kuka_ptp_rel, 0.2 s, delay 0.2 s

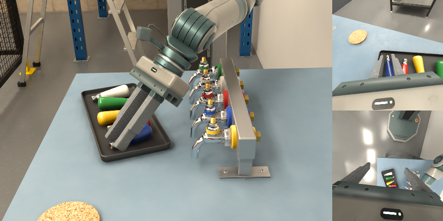R joints 118 45 -90 118 -63 98 -106, 478 -212 360, 0 0 -100, 0 100 0, 128. L joints 60 -12 -19 34 37 -56 141, 883 -114 25, 44 -56 -70, -79 -62 0, 28. Torso joints 738. Camera 1564 73 471, -87 -11 -48, -11 99 -4

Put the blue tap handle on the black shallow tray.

L: PTP_REL {A1 -1.06, A2 1.35, A3 -1.11, A4 6.39, A5 -0.40, A6 -4.03, A7 3.32}
